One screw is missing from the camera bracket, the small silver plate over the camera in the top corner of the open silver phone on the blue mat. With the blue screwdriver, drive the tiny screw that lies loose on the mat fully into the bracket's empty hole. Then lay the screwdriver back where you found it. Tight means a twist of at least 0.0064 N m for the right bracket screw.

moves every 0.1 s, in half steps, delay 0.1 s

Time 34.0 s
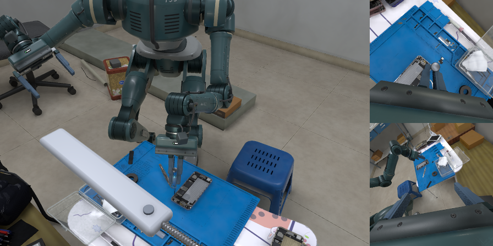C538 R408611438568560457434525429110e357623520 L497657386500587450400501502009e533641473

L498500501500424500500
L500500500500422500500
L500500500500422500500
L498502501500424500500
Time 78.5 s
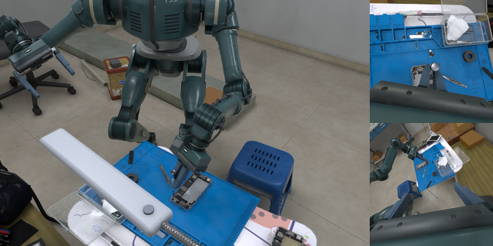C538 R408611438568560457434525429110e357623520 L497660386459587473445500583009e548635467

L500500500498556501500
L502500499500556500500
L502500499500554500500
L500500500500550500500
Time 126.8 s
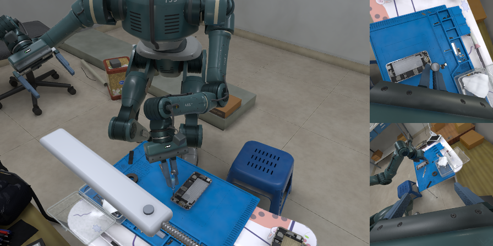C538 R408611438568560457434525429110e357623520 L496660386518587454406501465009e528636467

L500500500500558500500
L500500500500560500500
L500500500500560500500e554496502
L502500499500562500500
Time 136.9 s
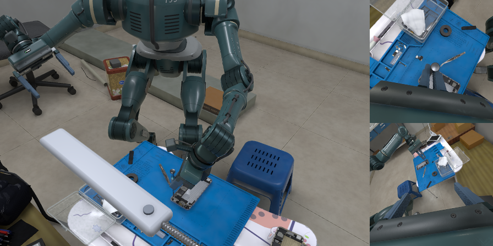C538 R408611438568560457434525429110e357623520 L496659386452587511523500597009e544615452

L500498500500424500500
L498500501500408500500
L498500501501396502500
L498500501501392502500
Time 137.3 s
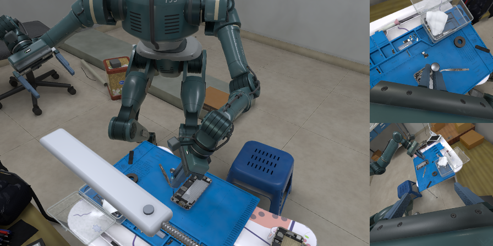C538 R408611438568560457434525429110e357623520 L496658386454588486472501596009e552626460

L500498500500392500500
L498500501500392500500
L499500502500390500500
L501502502500390500500
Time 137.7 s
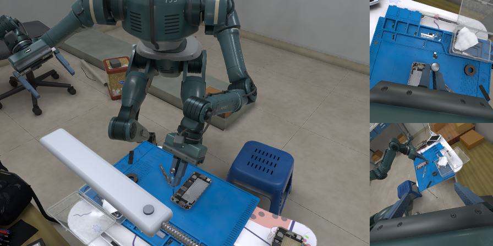C538 R408611438568560457434525429110e357623520 L496658386477587457413501549009e551634467

L500500500500390500500
L500500500500390500500
L500500500500390500500
L500500500500392500500e408460473
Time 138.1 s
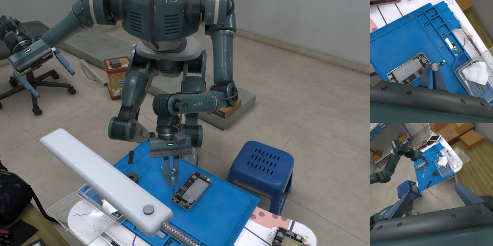C538 R408611438568560457434525429110e357623520 L496658386514587453404501473009e534636466

L500500500499398498500
L500500500499412498500
L500502500500426500500
L502502499500444500500
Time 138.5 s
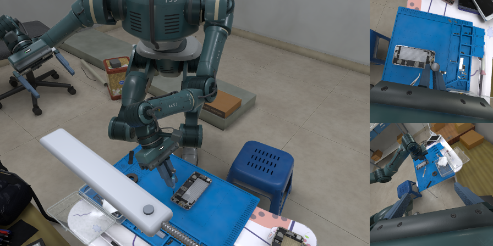C538 R408611438568560457433525429110e357623520 L496658386540587471440502420009e515626461

L500502500500462500500
L500504500498480501500
L499504498
L501506498
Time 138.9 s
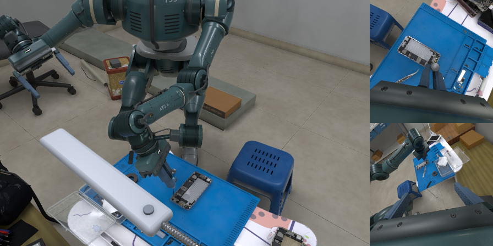C538 R408611438568560457434525429110e357623520 L496659386548587488473501404009e508617457

L500506500
L500504500
hold
hold
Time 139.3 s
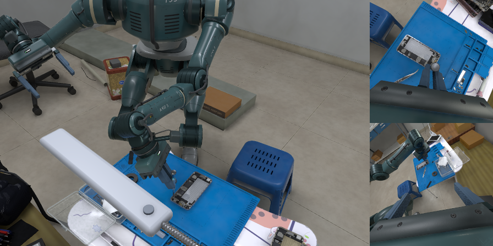C538 R408611438568560457434525429110e357623520 L496660386548587487473501404009e508618457

hold
L500502500500504500500
L500502500500508500500
L500502500500512500500
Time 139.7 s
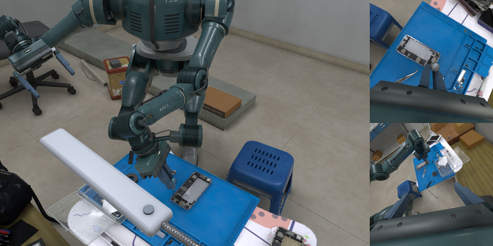C538 R408611438568560457434525429110e357623520 L496660386548587486471501404009e509618457

L501502502500516500500
L501502502502522499500
L501502502502528499500
L502502499500530500500
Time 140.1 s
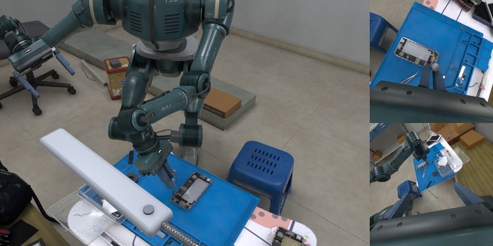C538 R408611438568560457434525429110e357623520 L496660386546587481461501408009e511622459

L502502499500532500500
L502502499500536500500
L500502500500538500500
L500502500500538500500
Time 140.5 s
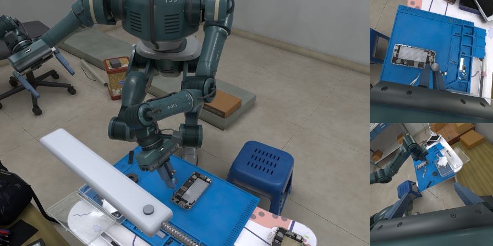C538 R408611438568560457434525429110e357623520 L496660386539587470438501421009e516628462

L500502500502540499500
L500502500502542499500e542518509
L502502499501544502500
L502502499501546502500
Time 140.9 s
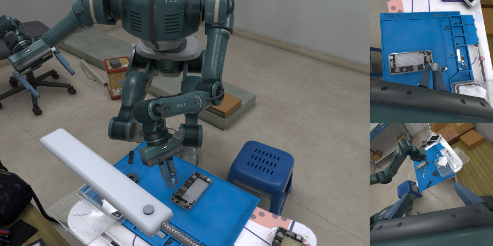C538 R408611438568560457434525429110e357623520 L496660386529587460418501443009e524633464

L500500500500548500500
L500500500500552500500
L502500499500554500500
L502500499500558500500
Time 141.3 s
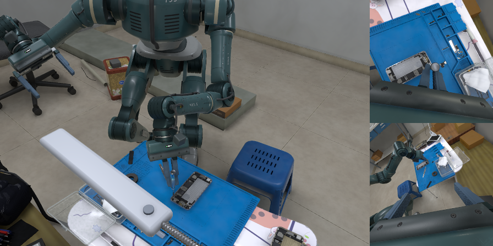C538 R408611438568560457434525429110e357623520 L496660386513587452403501475009e533636467

L499500498500562500500
L499500498500562500500
L502500499500562500500
L502500499500562500500
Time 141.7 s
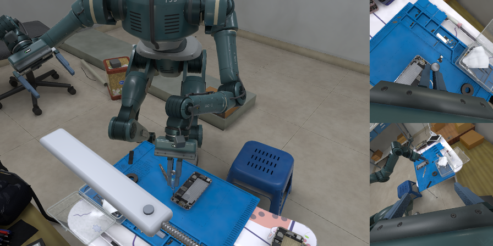C538 R408611438568560457434525429110e357623520 L496660386492587451402501519009e544637468

L502500499500560500500
L500500500500556500500
L500500500500554500500
L499500498500552500500
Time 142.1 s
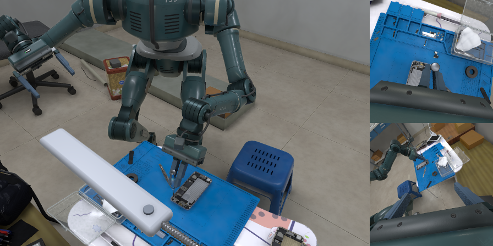C538 R408611438568560457434525429110e357623520 L496660386472587459418501557009e552634468

L501500498500550500500
L500500500500550500500
L500500500500550500500
L500500500500550500500
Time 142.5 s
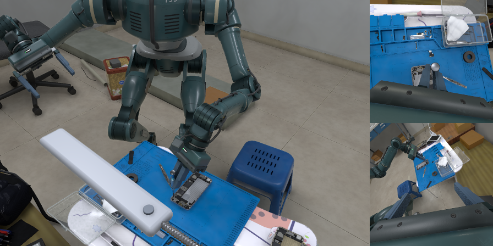C538 R408611438568560457434525429110e357623520 L496660386460587472444501583009e554630465

L500500500500550500500
L500500500500550500500
L500500500500548500500
L500500500500546500500
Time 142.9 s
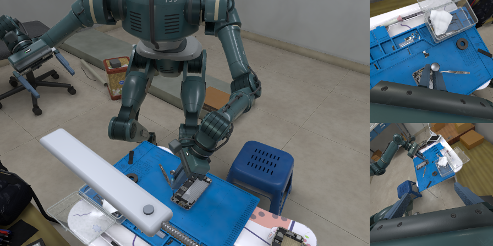C538 R408611438568560457434525429110e357623520 L496660386452587489477500597009e553625461

L500500500498546501500
L500500500498542501500
L500500500499538498500
L500500500499530498500
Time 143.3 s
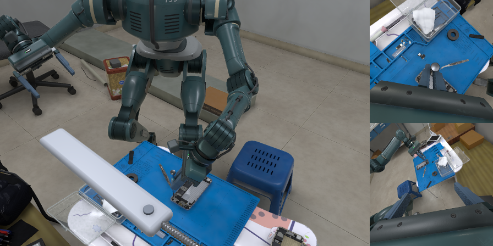C538 R408611438568560457434525429110e357623520 L496660386451587504508500600009e549619455

L500500500500524500500
L500500500500518500500
L500500500500514500500
L500496500
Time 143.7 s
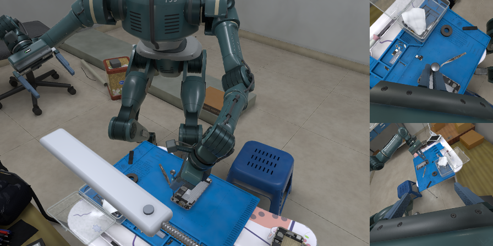C538 R408611438568560457434525429110e357623520 L496660386452587512524500597009e544614452

L500494500500500500500
L500490500500484500500
L500492500500466500500
L500496500500442500500
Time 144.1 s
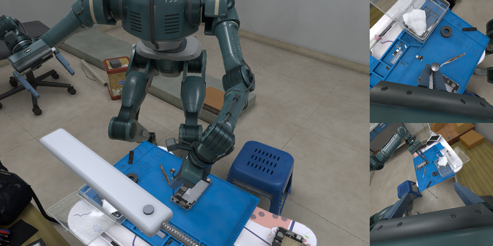C538 R408611438568560457434525429110e357623520 L496658386452587509519500598009e544614452

L500498500500424500500
L500500500500408500500
L498500499500396500500
L498500501501392502500
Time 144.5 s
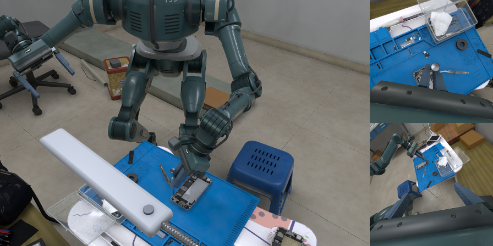C538 R408611438568560457434525429110e357623520 L496658386455587481463501593009e553625460

L500498500501392502500
L500500500502390499500
L498500501502390499500
L499500502500390500500
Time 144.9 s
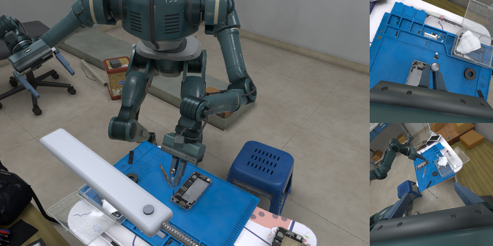C538 R408611438568560457434525429110e357623520 L496658386481587455408501540009e552633467

L501502502500390500500
L501502502499390498500
L500500500499390498500
L500498500499392498500
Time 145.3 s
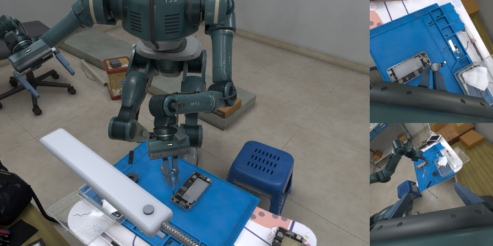C538 R408611438568560457434525429110e357623520 L496658386519587455407501464009e535635466

L500500500500398500500e413450470
L500500500500412500500
L500502500498426501500
L500502500498446501500
